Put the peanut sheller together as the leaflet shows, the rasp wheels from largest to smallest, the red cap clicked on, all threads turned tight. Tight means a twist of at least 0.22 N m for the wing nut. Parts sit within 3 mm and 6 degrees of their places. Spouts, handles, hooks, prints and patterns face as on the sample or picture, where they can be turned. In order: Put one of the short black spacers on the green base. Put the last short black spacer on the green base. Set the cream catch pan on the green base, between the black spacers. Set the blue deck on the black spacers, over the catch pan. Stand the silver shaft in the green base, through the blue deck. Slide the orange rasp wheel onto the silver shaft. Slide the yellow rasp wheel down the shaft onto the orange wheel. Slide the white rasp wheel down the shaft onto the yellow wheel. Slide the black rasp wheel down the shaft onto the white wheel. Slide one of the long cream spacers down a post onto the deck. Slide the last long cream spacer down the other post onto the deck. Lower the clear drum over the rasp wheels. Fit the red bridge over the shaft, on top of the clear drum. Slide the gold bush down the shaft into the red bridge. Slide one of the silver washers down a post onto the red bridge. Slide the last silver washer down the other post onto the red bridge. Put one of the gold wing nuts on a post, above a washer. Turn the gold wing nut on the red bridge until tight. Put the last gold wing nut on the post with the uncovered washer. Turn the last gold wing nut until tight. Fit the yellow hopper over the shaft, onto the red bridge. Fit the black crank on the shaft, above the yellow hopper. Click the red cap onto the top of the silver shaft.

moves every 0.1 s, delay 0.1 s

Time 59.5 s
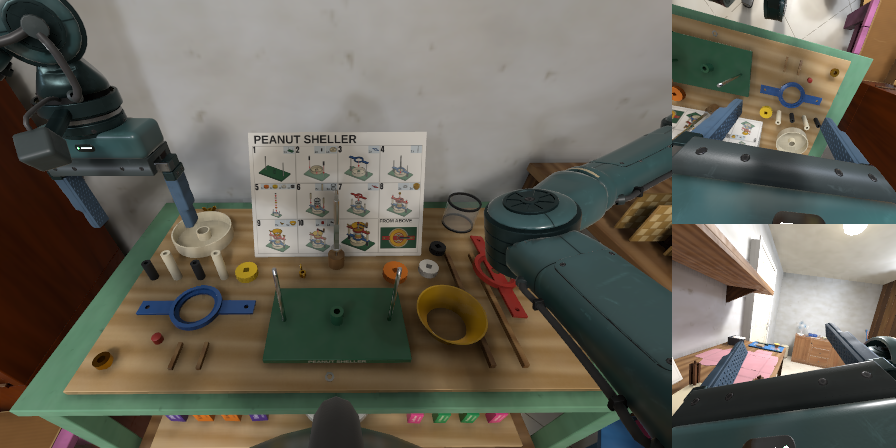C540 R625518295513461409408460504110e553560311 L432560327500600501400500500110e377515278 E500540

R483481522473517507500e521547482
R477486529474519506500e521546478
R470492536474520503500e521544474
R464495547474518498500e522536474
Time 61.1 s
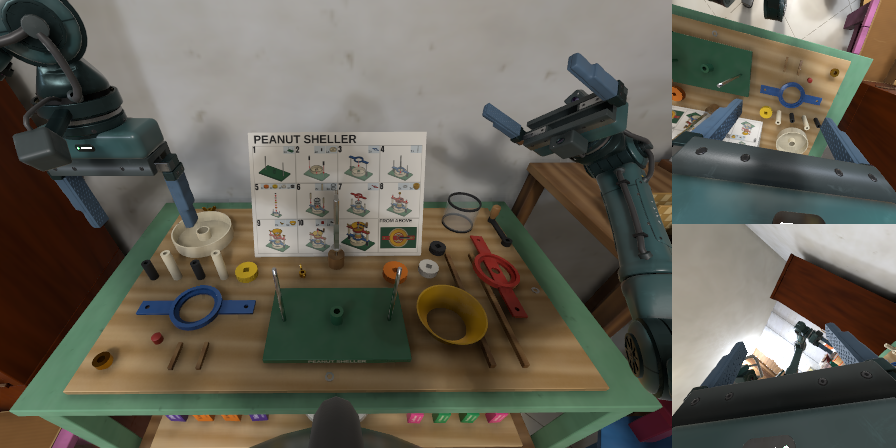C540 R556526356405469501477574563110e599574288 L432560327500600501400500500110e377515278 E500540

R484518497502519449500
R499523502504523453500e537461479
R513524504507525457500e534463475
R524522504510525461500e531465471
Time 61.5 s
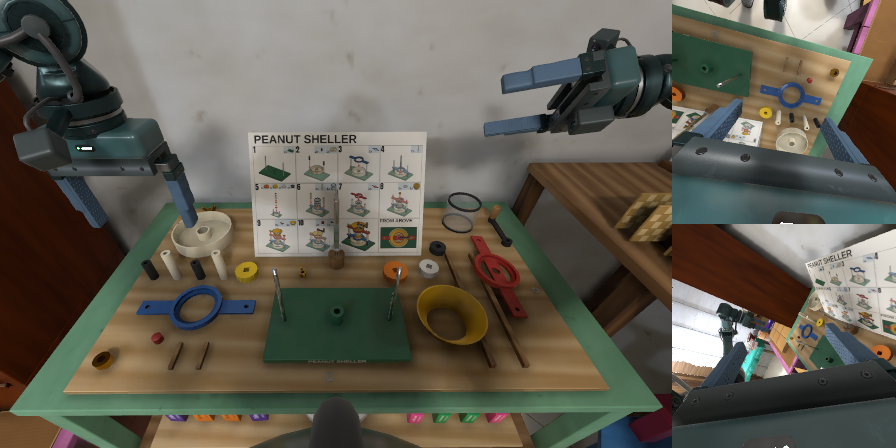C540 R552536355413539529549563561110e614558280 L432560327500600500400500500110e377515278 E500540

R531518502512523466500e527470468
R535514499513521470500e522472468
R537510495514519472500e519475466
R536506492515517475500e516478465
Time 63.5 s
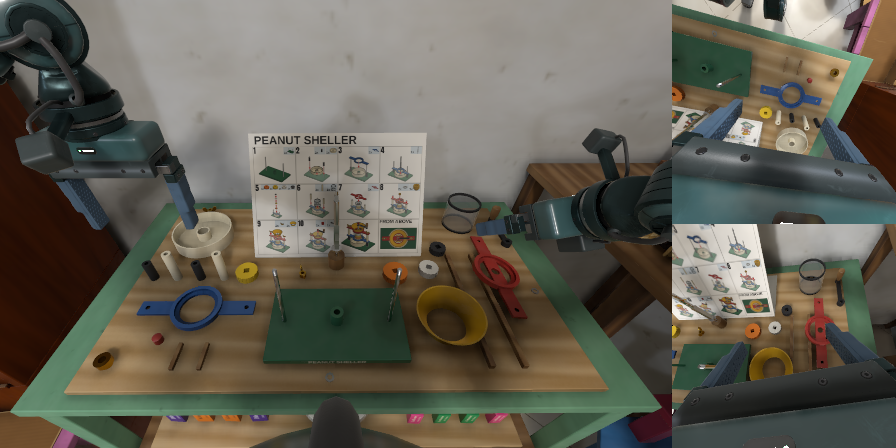C540 R569576343488571569598498519110e629539253 L432560327500600500400500499110e377515278 E500540

R498508496498501501500
R498506497
R498504497
R499503498499500500500
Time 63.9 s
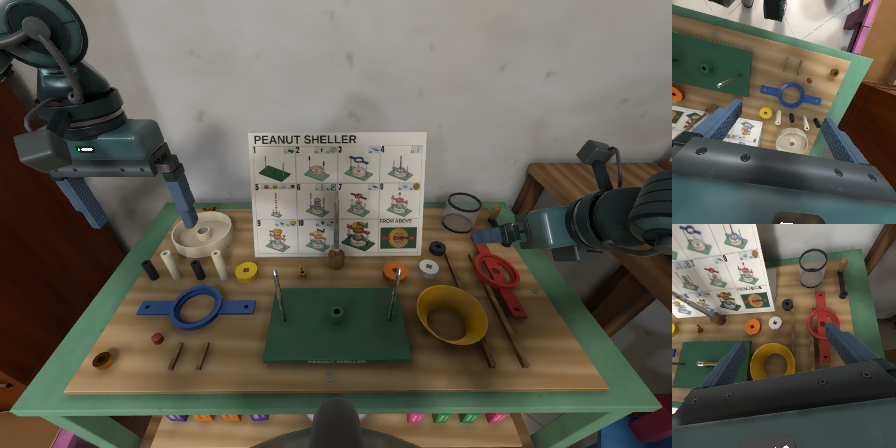C540 R568578342488573568598499518110e629539253 L432560327500600500400500500110e377515278 E500540

hold
hold
hold
L500500500500479500500
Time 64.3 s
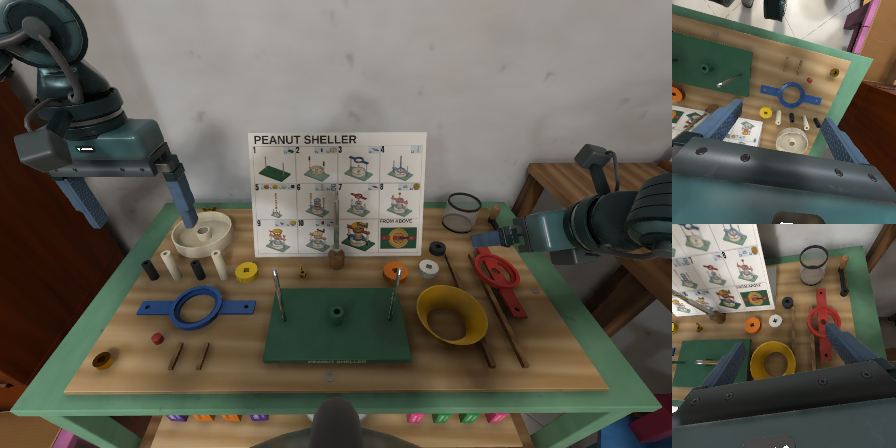C540 R568579341488573567598500518110e629539253 L432560327500600501400500500110e377515278 E500540

L500500500500458500500
L500500500500450500500
L500500500500449500500
L500500500500449500500e501494497
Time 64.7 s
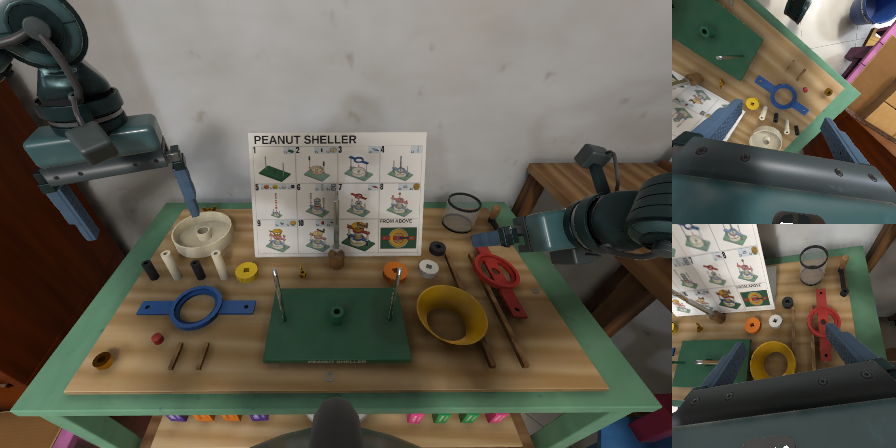C540 R568579341488573567598500518110e629539253 L432560327500600500417500444110e377514278 E500540

L500500500500449500500
L500500500500449500500
L500500500500449500500
L500500500500449500500e501493497
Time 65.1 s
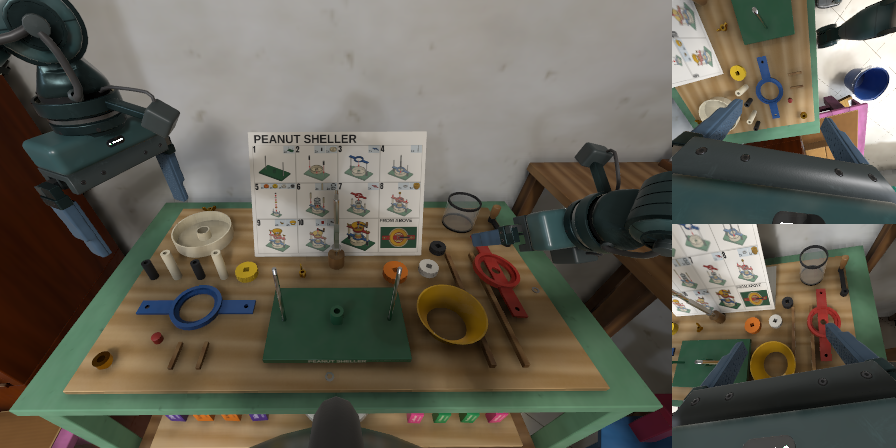C540 R568579341488573567598500518110e629539253 L432560327500600500479500402110e377512277 E500540

L500500500500449500500
L500500500500449500500
L500500500500452500500e501494497
L500500500500470500500
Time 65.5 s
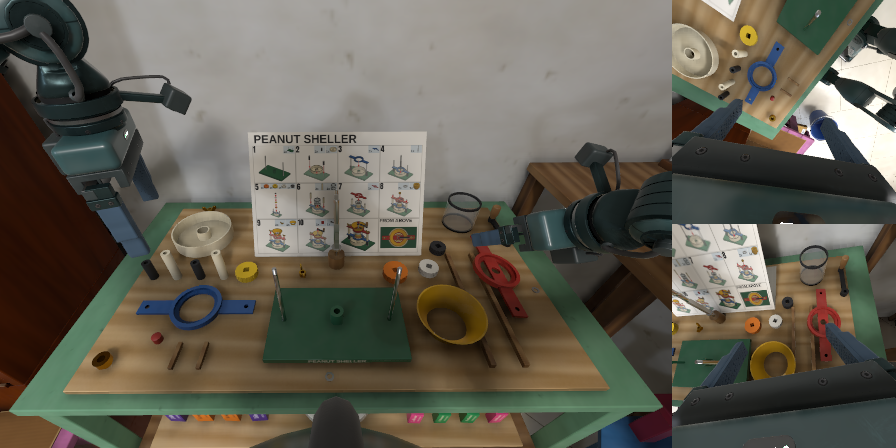C540 R568579341488573567598500518110e629539253 L432560327500600500552500415110e378509276 E500540

hold
L500500500500499500500
hold
L500500500501500500500
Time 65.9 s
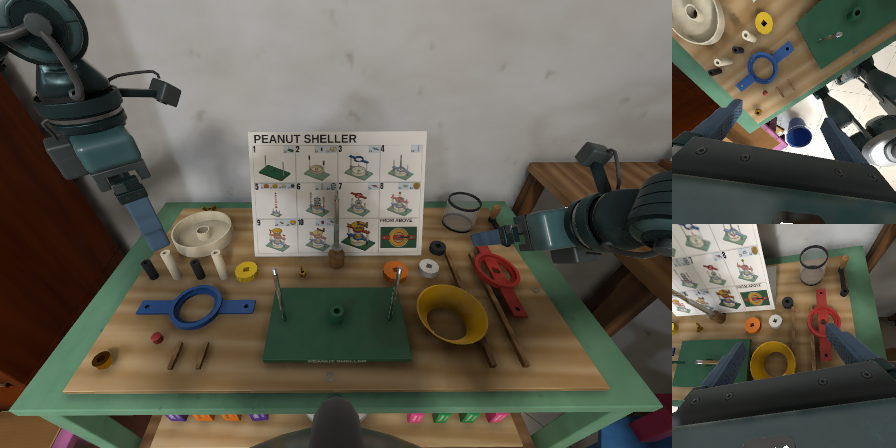C540 R568578341488573567598500518110e629539253 L432559327500600500567500425110e378509276 E500540

L499502501502498500500
L498505503505496499500
L497508505508493498500
L496510507510491497500
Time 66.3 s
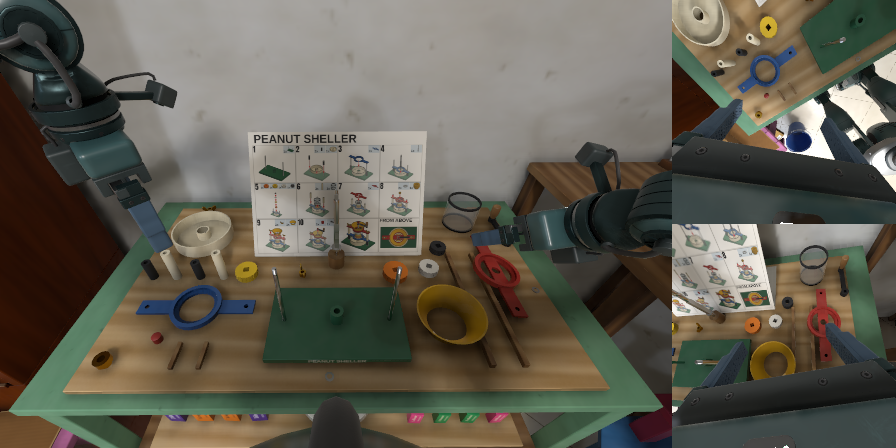C540 R568578341488573567598500518110e629539253 L431561328501600508571505430110e376510274 E500540

L495511508511490496500
L495513509512489496500
L495513509512488496500
L495512509512488495500
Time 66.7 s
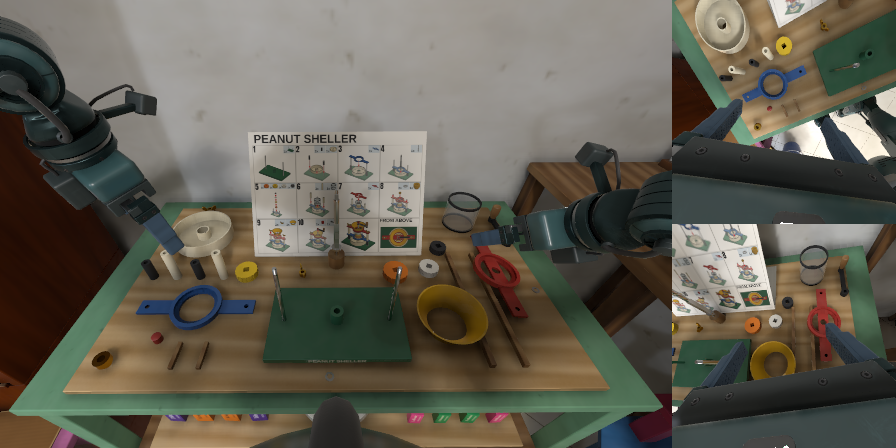C540 R568578341488573567598500518110e629539253 L429567332504597525582511444110e371515269 E500540

L494512509513489494500
L494512508513489493500
L495512508512489493500
L495512509512489493500
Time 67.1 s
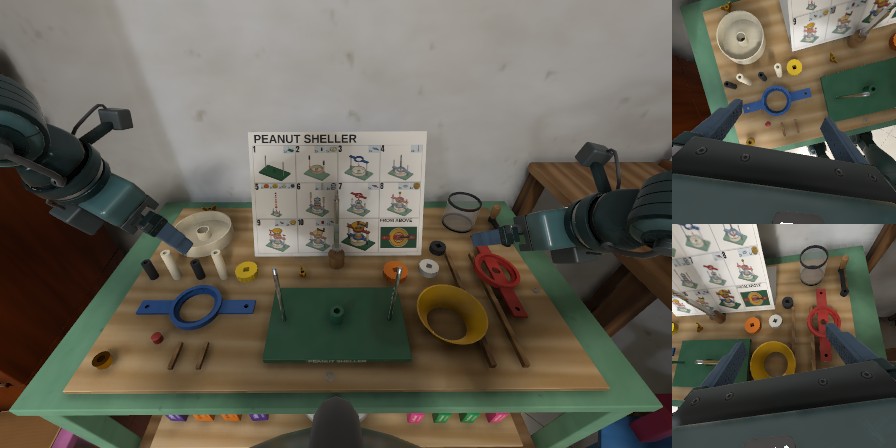C540 R568578341488573567598500518110e629539253 L427572336507590544591511461110e367522263 E500540

L495511509512490492500
L495511508511490491500
L496510507511491492500
L496509506510493493500
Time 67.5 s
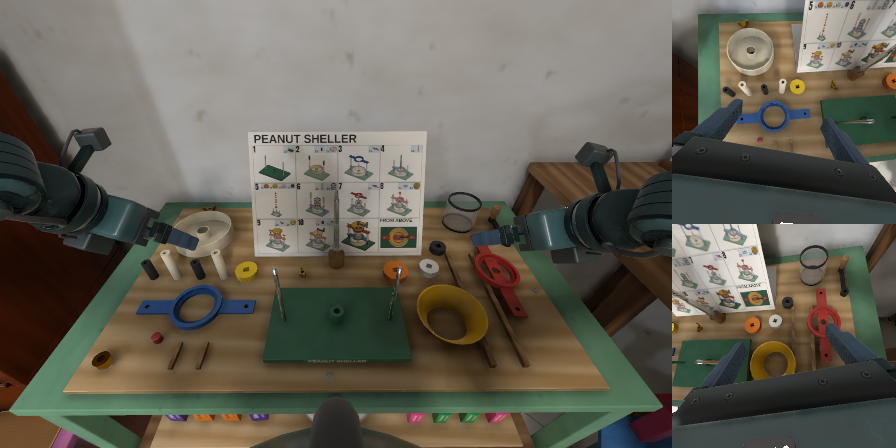C540 R568578341488573567598500518110e629539253 L425577340510579560597505477110e364529257 E500540

L497507505507495494500
L498505504505496495500
L498503502
hold
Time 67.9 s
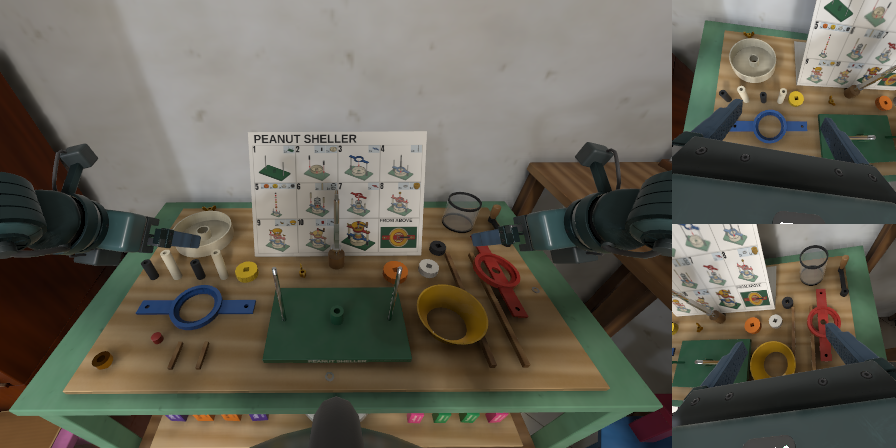C540 R568578341488573567598500518110e629539253 L424579341512573567599500483110e363532254 E500540

L500500500
hold
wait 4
L498507503499499500460
L496516508498498500460
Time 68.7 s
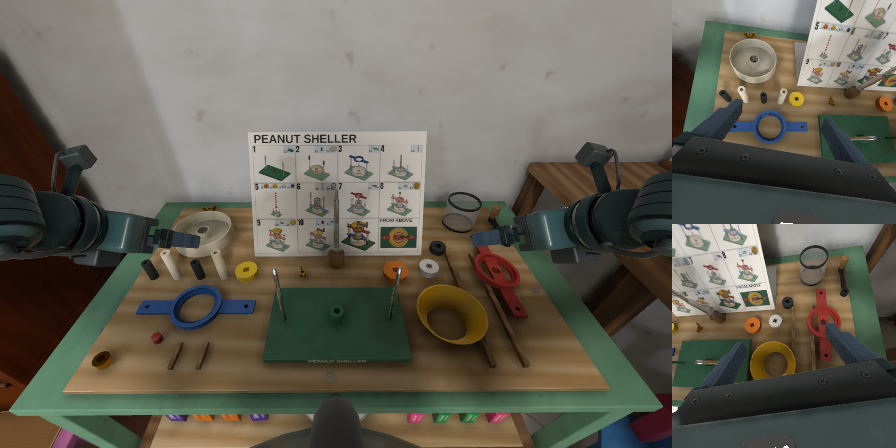C540 R568578341488573567598500518110e629539253 L424580342511574566599500483107e363532255 E500540

L493528513497497500460
L491537517496495500460
L490543520495494501460
L489545521495494501460
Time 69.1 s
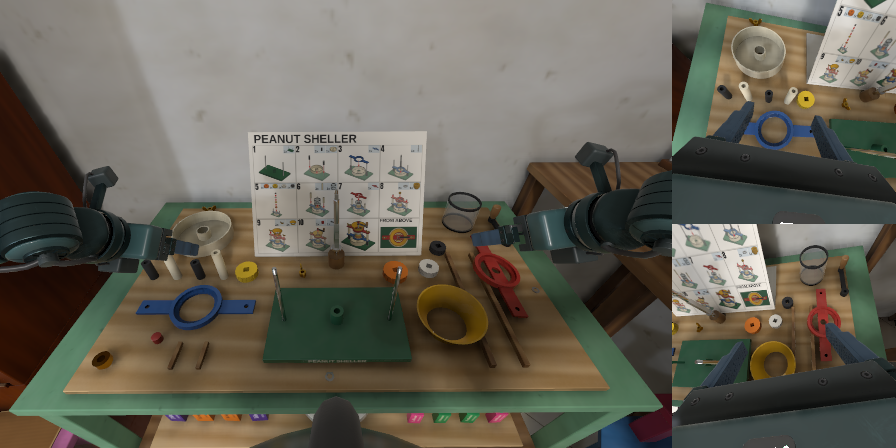C540 R568578341488573567598500518110e629539253 L420595349506578562600500490071e366532264 E500540

L489543520496495500464
L490538518496495500500
L493529514497496501500
L496518509498498501500
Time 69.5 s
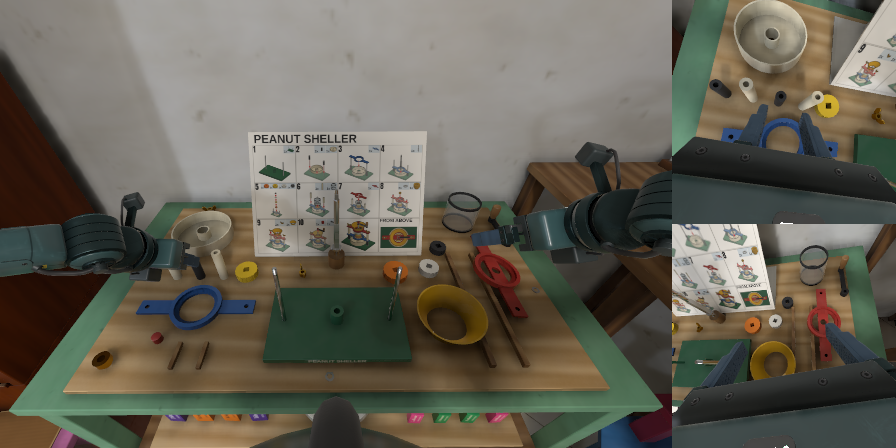C540 R568578341488573567598500518110e629539253 L416612356502582558600500497036e370535274 E500540

L498508504
L499502501500499500500
hold
hold
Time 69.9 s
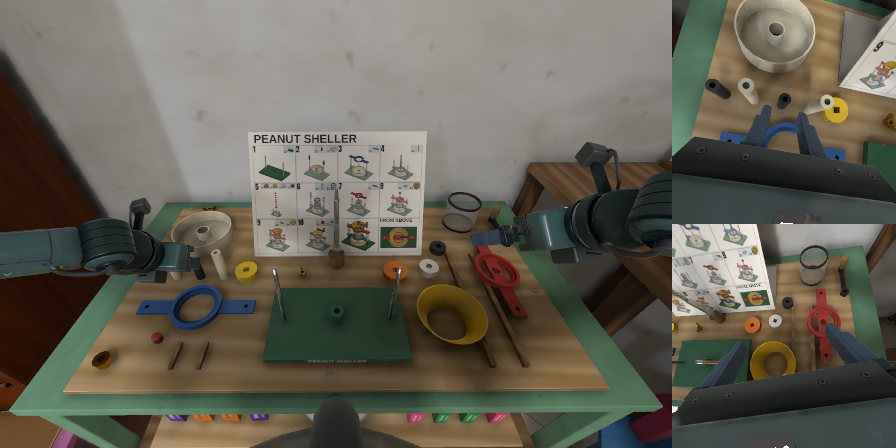C540 R568578341488573567598500518110e629539253 L415614358501582557600500498035e371536276 E500540

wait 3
L500504503
L500510507
L500516511
L500519513
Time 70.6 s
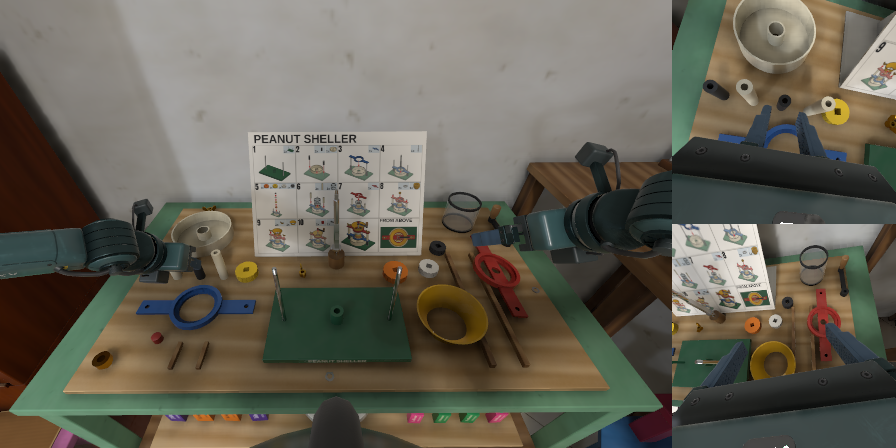C540 R568578341488573567598500518110e629539253 L415617360500582557600501498035e373537279 E500540

L500518512
L500515510
L500512508
L500509506
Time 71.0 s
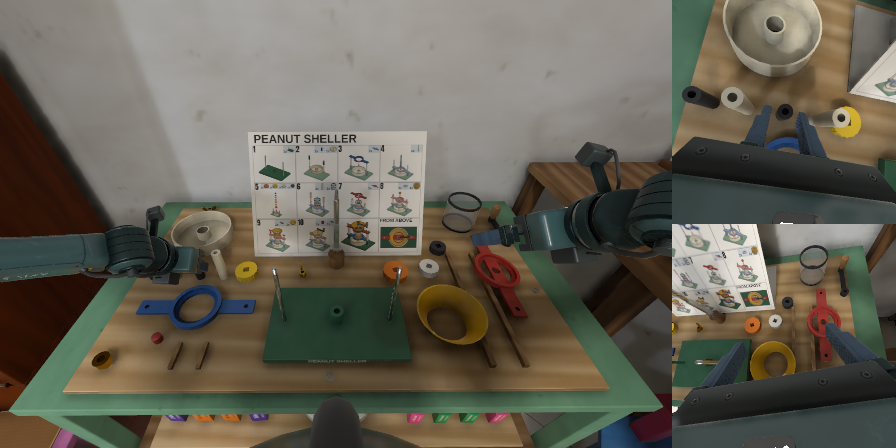C540 R568578341488573567598500518110e629539253 L415624364500582557600501498035e376541283 E500540

L500504504
hold
L500500500
hold
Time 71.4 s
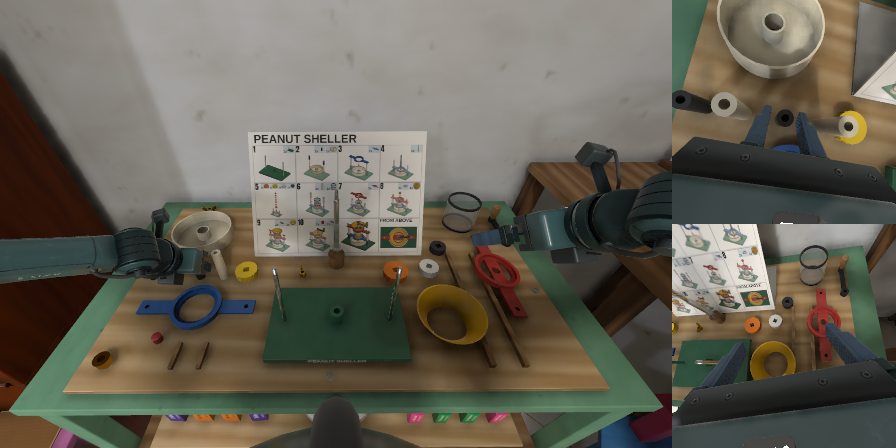C540 R568578341488573567598500518110e629539253 L415626366500582557600501498035e376541284 E500540

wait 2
L500500500500501500496
hold
L500500500500500500496
hold
L500500500500500500496
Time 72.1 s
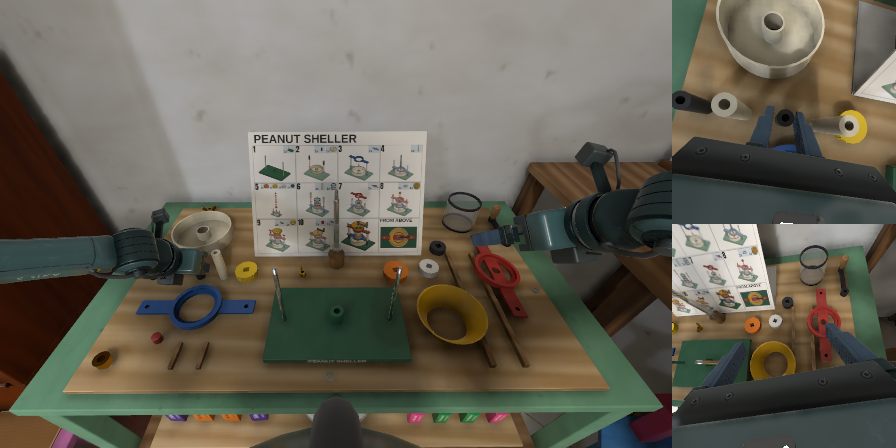C540 R568578341488573567598500518110e629539253 L415626366501582557600501498028e376541284 E500540

hold
L500500500500500500496
hold
L500500500500500500496
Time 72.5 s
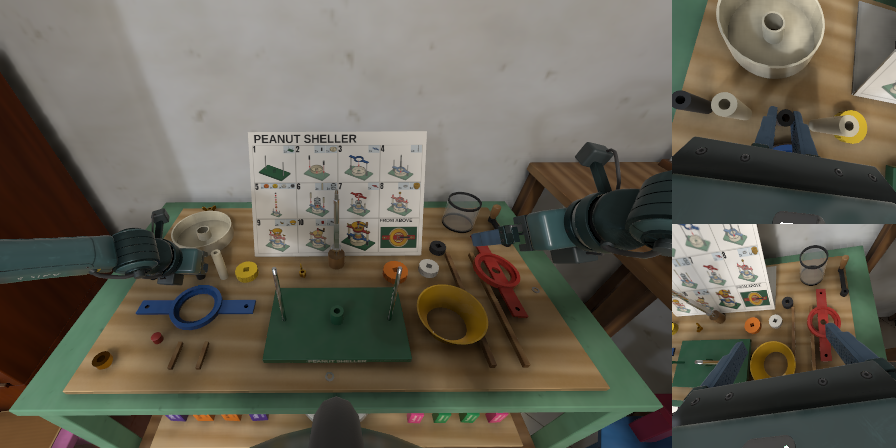C540 R568578341488573567598500518110e629539253 L415626366501582557600501498020e376541284 E500540

hold
L500500500500500500496
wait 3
L500493500
L500485500
